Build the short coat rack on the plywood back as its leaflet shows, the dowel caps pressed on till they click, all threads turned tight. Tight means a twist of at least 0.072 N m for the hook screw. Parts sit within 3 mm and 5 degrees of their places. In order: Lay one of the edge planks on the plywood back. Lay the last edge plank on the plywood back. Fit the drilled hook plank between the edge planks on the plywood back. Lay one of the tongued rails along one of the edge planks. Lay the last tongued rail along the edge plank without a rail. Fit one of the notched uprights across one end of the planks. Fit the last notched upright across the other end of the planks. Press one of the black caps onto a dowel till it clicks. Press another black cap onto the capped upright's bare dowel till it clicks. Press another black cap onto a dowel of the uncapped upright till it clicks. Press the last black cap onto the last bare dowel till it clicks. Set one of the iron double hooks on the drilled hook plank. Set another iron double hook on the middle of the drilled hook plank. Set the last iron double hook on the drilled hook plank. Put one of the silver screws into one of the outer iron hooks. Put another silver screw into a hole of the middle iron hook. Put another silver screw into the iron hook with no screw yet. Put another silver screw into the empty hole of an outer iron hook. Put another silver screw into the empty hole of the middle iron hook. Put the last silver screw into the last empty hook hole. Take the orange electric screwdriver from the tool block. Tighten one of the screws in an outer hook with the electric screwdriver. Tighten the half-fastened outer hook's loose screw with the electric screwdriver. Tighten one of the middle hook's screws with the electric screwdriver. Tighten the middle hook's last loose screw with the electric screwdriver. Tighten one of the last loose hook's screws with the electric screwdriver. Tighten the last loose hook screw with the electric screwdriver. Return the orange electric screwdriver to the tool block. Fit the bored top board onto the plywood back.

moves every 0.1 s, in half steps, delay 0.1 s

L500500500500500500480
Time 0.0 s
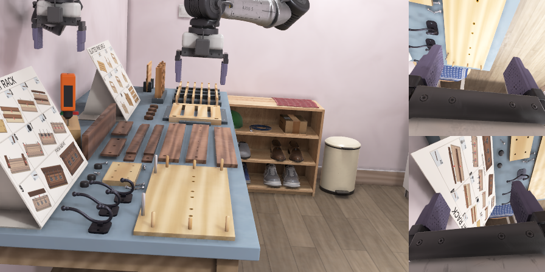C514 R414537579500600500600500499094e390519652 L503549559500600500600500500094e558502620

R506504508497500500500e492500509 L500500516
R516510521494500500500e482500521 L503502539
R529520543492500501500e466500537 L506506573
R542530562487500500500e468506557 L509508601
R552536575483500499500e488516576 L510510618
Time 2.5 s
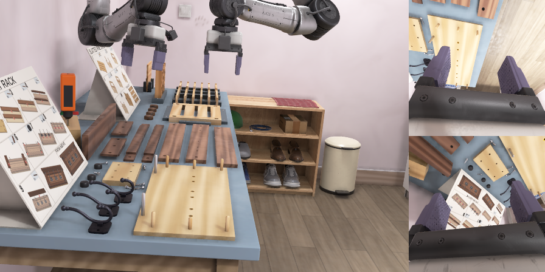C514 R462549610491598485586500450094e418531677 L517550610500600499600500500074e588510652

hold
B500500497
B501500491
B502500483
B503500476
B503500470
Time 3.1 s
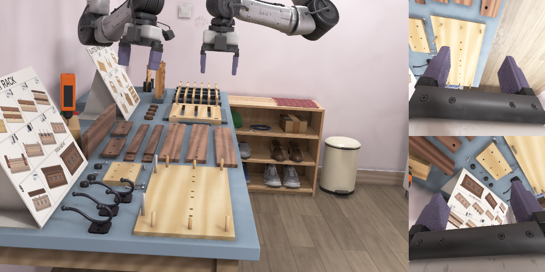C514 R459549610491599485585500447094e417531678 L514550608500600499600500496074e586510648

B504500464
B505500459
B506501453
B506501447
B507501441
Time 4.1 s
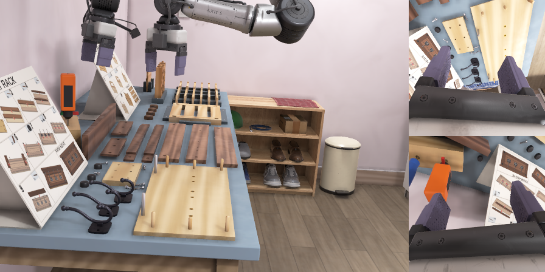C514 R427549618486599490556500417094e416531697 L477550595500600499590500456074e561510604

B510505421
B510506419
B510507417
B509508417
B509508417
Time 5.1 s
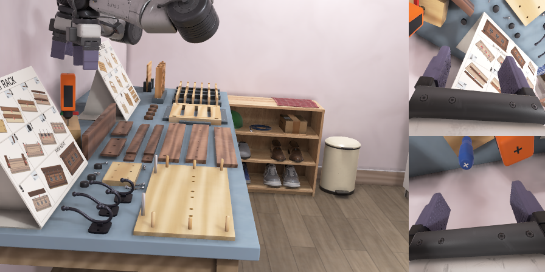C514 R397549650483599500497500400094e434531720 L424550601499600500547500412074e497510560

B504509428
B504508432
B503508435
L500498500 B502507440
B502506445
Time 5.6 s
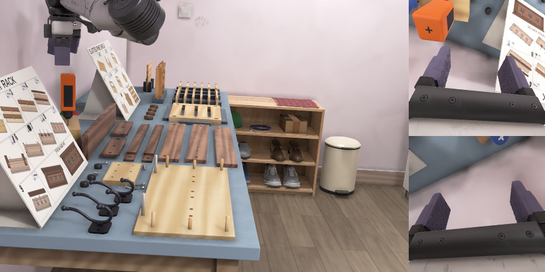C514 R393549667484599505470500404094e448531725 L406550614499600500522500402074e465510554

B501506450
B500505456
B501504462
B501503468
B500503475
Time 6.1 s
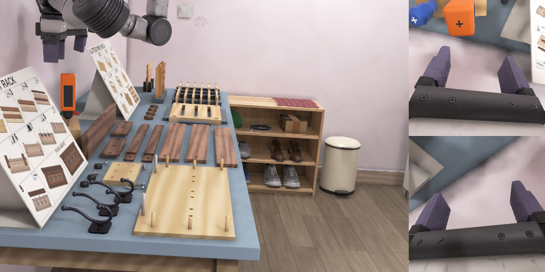C514 R394549680485599508454500411094e459531727 L398550624499600500505500400074e444510556

B500502481
B500501488
B500501495
hold
hold
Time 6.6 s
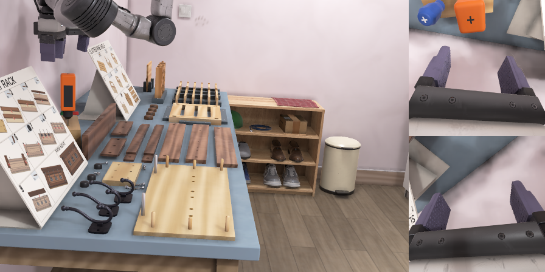C514 R395549683485599509450500413094e462531727 L396550628499600500500500400074e437510557

hold
R511504512 L521508510500490500492
R525508526498500499500 L546520520500476500500
R545516546498500496500 L578534534500462500500
R556520558497500495500 L596540541500452500500
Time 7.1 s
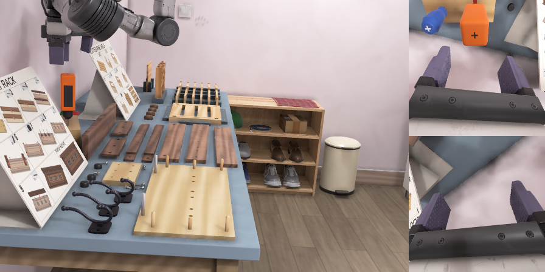C514 R399551687486599508450500413094e465531730 L403553630499600500512500401074e441513559

R565522565497500495500 L608544546500448500500
R567522569497500495500 L611544549500446500500
R567524572497500495500 L609546547500444500500e600530542
R567524572498500493500 L609546547500444500500e602522541
R569524571498500493500 L609546547500444500500e606514545
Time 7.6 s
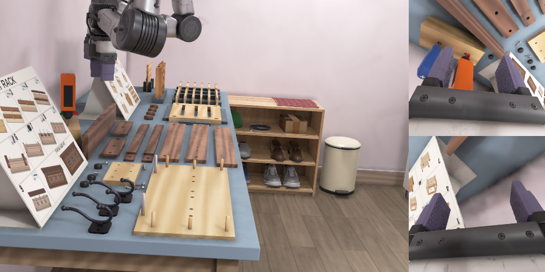C514 R417557706491599505450500413094e485527746 L432565643499600500560500420066e466523569

R569524571497500495500 L609544547500446500500e609506544
R570524572497500495500 L609544547500446500500e608498546
R569522571497500495500 L609546547500444500500e606490548
R569522571497500495500 L611546549503444500500e604482548
R567524569498500496500 L609546547502446501500e595476549
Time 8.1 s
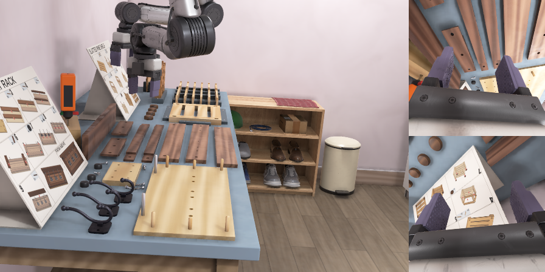C514 R436563725497600501450500413094e505514765 L462578657500600500592500462066e495524582

R556534560498500496500 L600548542500450500500e581476547
R542542546498500496500 L584552537500456500500e562478544
R523542525 L550552521500472500500e534488534
R511534509 L524548509500488500500e516494524
R500520500 L504530501e510498513
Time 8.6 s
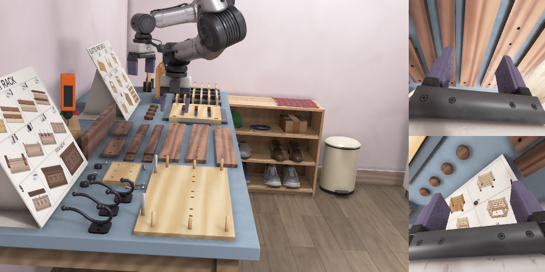C514 R448573738500600500450500413094e516501775 L484592666500600500600500499066e515519595

hold
hold
R500500500
L501502498
L500516500
L498534499
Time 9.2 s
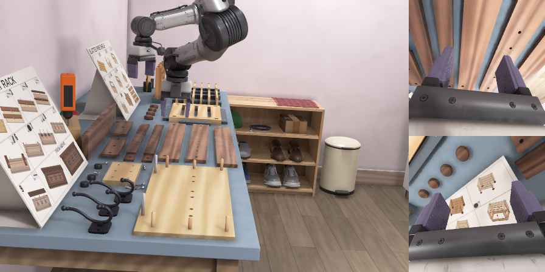C514 R448575738500600500450500413094e516502774 L484594666500600500600500499066e516518597

L497554500
L497566500e494506529
L499566502e494504532
L503558500
L498542499
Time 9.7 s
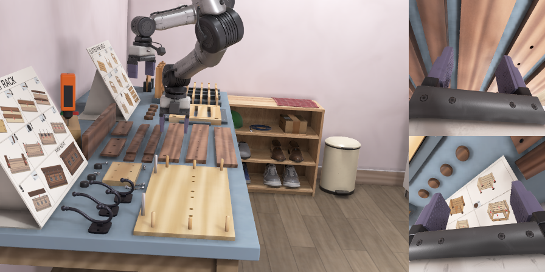C514 R448575738500600500450500413094e516502774 L484609666500600500600500499066e513520603

L500528500
L500514500
hold
L500500500
hold
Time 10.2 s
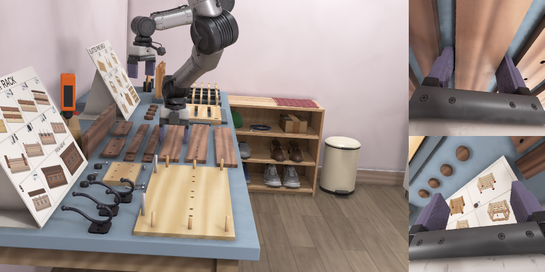C514 R448575738500600500450500413094e516502774 L484616666500600500600500499066e510522605

L500500500501500498460
L500500500501500498460
L500500500500500500460
L500500500500500500460
L500500500500500500490
L500500500500500500490
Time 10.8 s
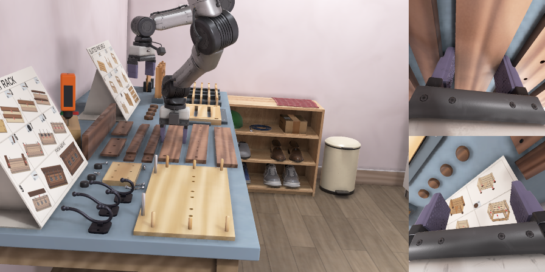C514 R448575738500600500450500413094e516502774 L484616666501600500600499499059e510522605

L500496500500500500490
L500478500
L500454497
L500428487e528482463
L502416470e532478446
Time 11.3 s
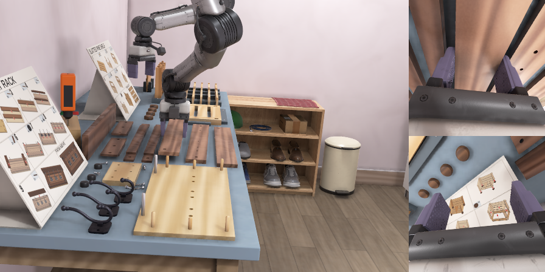C514 R448575738500600500450500413094e516502774 L484609665501600500600499499059e513520603

L503442432e528474427
L504476399e516474409
L503494382e506470400
L501500381499500502500e500468401
L503502382e497462404
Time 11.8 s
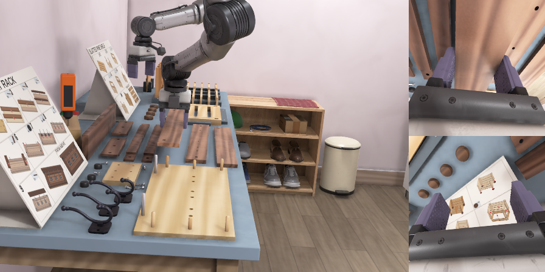C514 R448575738500600500450500413094e516501774 L484598642500600500600500499059e519513582

L503500382e492458407
L502500379e488454409
L504500380e484452413
L503500382e480450418
L503500382e476448423
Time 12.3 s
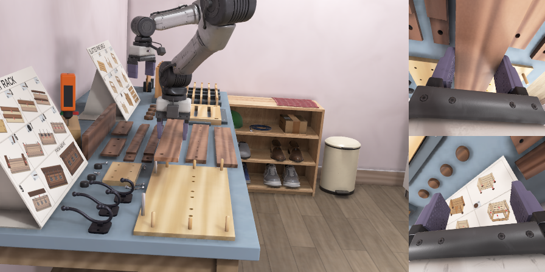C514 R448575738500600500450500413094e516502774 L485599609500600500600500499059e516502556

L503500382e472446427
L504500380e470444433
L503500382e469446440
L503500382e468448445
L503498382e467450452
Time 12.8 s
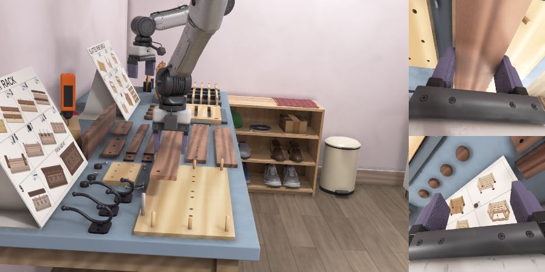C514 R448575738500600500450500413094e516501774 L486599577500600500600500499059e508487537

L503498382e467454459
L503502385e466462466
L502508398e471476476
L503520432e481500492
L501530467
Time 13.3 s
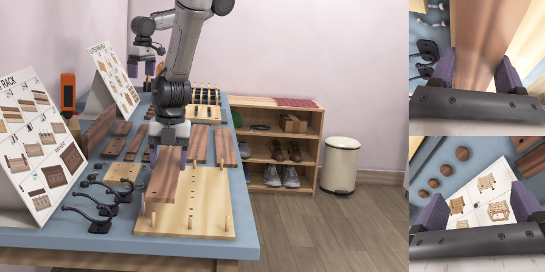C514 R448575737500600500450500413094e516501774 L487600546500600500600500499059e499476526

L499522492
hold
hold
hold
L500504500500498500500
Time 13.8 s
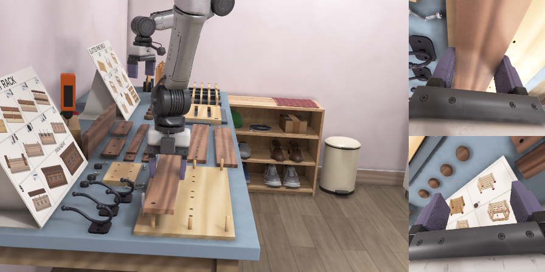C514 R448575738500600500450500413094e516502774 L487604544500600500600500499059e498479527

L500512500
L502520501
L499524502
L500528500
L500528500
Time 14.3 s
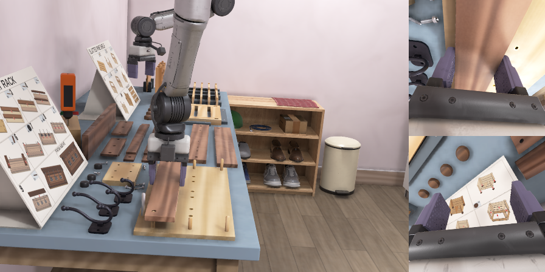C514 R448575738500600500450500413094e516502774 L487609544500600500600500500059e498482529

L500524500
L500518500
hold
L500502500
hold
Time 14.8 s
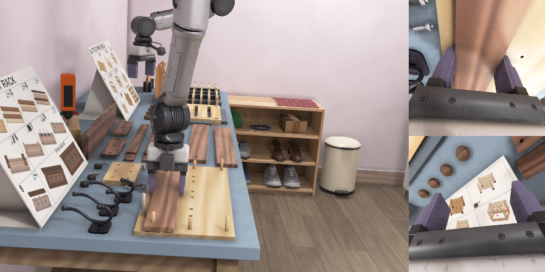C514 R448575738500600500450500413094e516502774 L487614544500600500600500500059e497487532

hold
L500500500
hold
hold
hold
L500500500500500500515
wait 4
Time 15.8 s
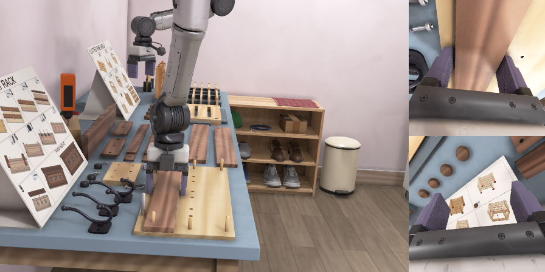C514 R448575738500600500450500413094e516502774 L487614544500600500600500500073e497487532

hold
L500494500
L500476500
L500452500
L502424504
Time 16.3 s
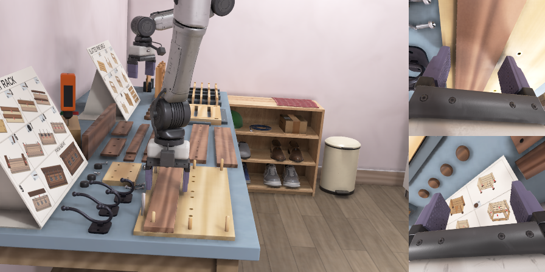C514 R448575738500600500450500413094e516502774 L487610544500600500600500500074e498485531

L509418523
L521440562
L531468597e547494516
L537486612e554520535
L535496613e559532547
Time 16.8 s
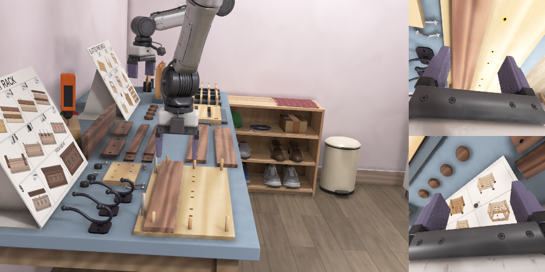C514 R448575738500600500450500413094e516502774 L492595560500600500600500500074e505474527

L538500616e562538557
L538502616e561538561
L538500613e558536567
L538500613e557534572
L538500613e553532576
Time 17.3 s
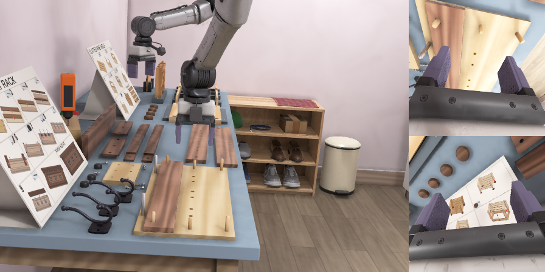C514 R448575738500600500450500413094e516502774 L502594591500600500600500500074e522483543

L538500613e550530581
L538500613e546526585
L537500615e543524589
L535500613e539522590
L538500613e533518591
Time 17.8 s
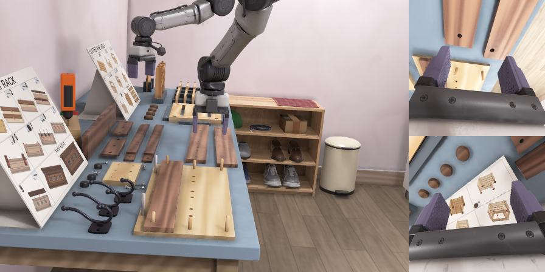C514 R448575738500600500450500413094e516502774 L513595623500600500600500500074e535491566

L538500610e527514593
L537498612e522512595
L534498609e518510591
L532500595e511508580
L525500570e505504559
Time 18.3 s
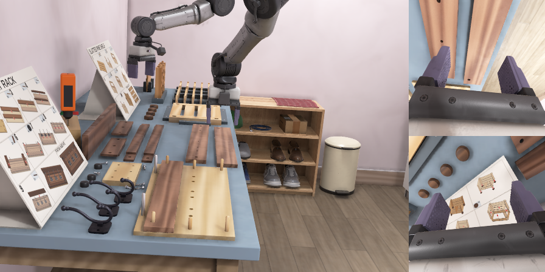C514 R448575738500600500450500413094e516502774 L523594653500600500600500500074e542495592

L515500544e502502538
L506500521e500500516
hold
hold
hold
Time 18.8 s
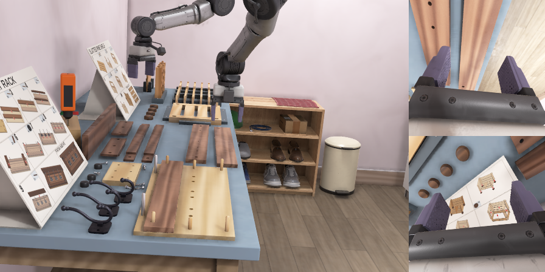C514 R448575738500600500450500413094e516501774 L526594661500600500600500500074e543496601

L498516499500498500500
L498534499
L499554502
L502566501
L499566502e465538520
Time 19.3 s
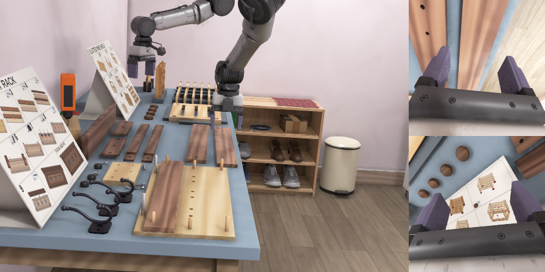C514 R448575738500600500450500413094e516501774 L525604661500600500600500501074e540499604

L498556499
L498542499
L501530498e489510519
L502516501
hold
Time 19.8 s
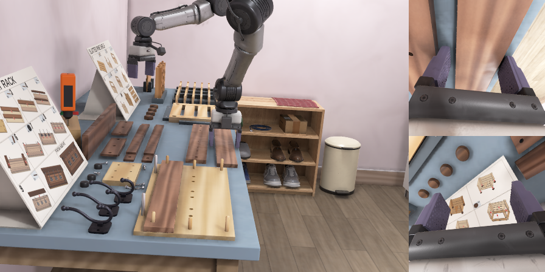C514 R448575738500600500450500413094e516502774 L525616661500600500600500501074e533506610

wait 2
L501500498500500500460
L500500500500500500460
L498500499500500500460
hold
L500500500500500500460
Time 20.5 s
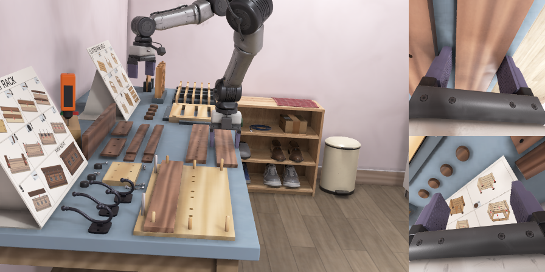C514 R448575738500600500450500413094e516502774 L525616661500600500600500501065e533507610

L500500500500500500460
L500496500500500500490
L500476500500500500490
L501452498500502500490
L502426488500510500500
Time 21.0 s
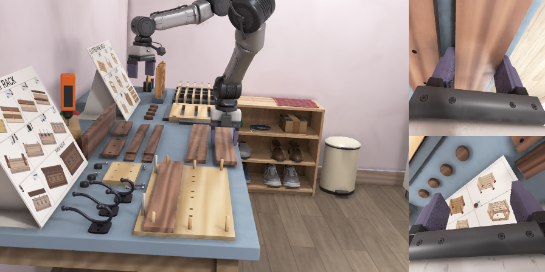C514 R448575738500600500450500413094e516502774 L525613661500600500600500500059e534505609

L498414472500522500500e536458436
L497442445500542500500e511478415
L496480424502558501500e486498405
L493498415500564503500e470508402
L494500414499564502500
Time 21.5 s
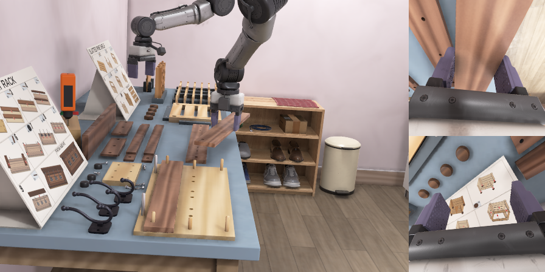C514 R448575738500600500450500413094e516502774 L524599648500600500594500465059e539498590

L494502414498564499500
L494500414498564499500
L492500413500566500500e448498412
L494500414500566500500e443496416
L493500415500564500500e445490422
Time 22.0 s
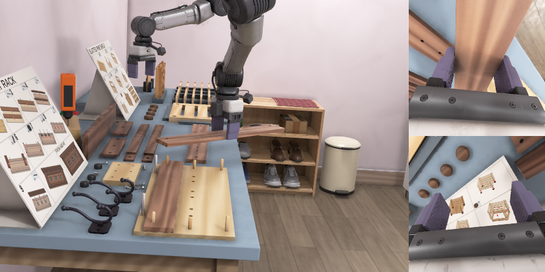C514 R448575738500600500450500413094e516502774 L523599624500600500554500416059e528498565

L495500415500564500500e447486429
L494500414500564500500e446484434
L493500415500564500500e446482439
L494500417500564500500e447480445
L495500415500564500500
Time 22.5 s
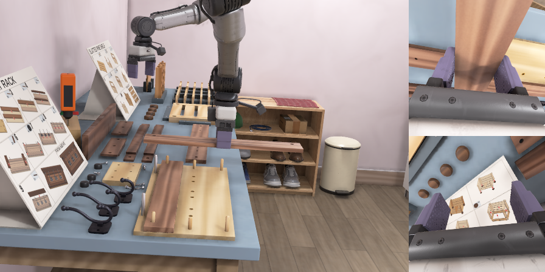C514 R448575738500600500450500413094e516502774 L521599601500600500494500400059e513495546

L494500414500564500500
L494498414500564500500
L495498415498562499500
L494500414498562499500
L493500415500564500500
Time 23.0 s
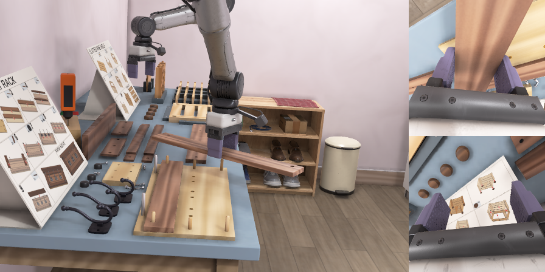C514 R448575738500600500450500413094e516502774 L520599577500600500437500422059e500488533

L494498414500564500500
L495498415500564500500
L495500415500564500500e467482480
L494502417500562500500
L493504424497556500500
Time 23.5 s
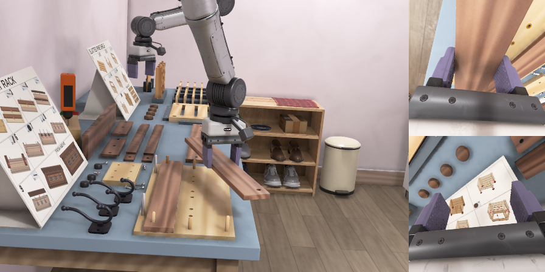C514 R448575738500600500450500413094e516502774 L518599553500600501403500474059e491481526

L497518448497538500500
L501532474500520500500
L500524494
L498508499
hold
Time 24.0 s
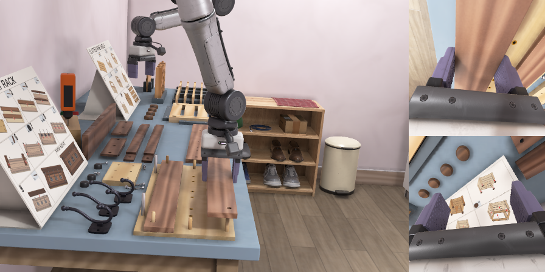C514 R448575738500600500450500413094e516502774 L517604544500600500400500500059e489483527

L500498500500500500500
hold
L500504500
L500510500500502500500
L500518500
L501526498
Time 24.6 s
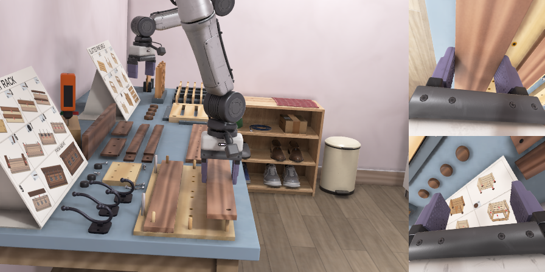C514 R448575738500600500450500413094e516502774 L517605544500600500400500500059e490484528

L501530498
L500528500
L500524500
L501518498
L501508498
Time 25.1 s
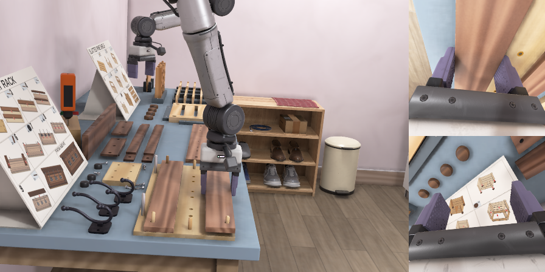C514 R448575738500600500450500413094e516502774 L517613544500600500400500500059e492490532

hold
hold
L500502500500500500515
hold
hold
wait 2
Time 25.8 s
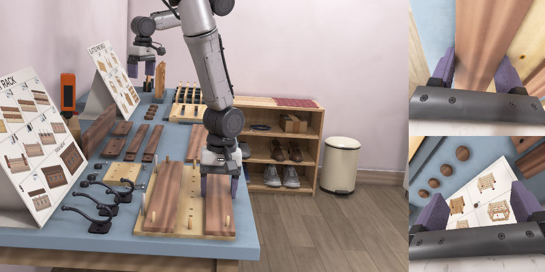C514 R448575738500600500450500413094e516502774 L517614544500600500400500500063e492491533

L500500500
L500496500
L500480500
L500458500
L500430503
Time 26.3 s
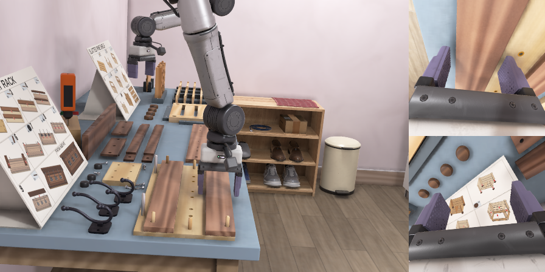C514 R448575738500600500450500413094e516502774 L517611544500600500400500500074e492489532

L498416514
L493432552
L491458592e484496494
L489482616
L486496622500502500500
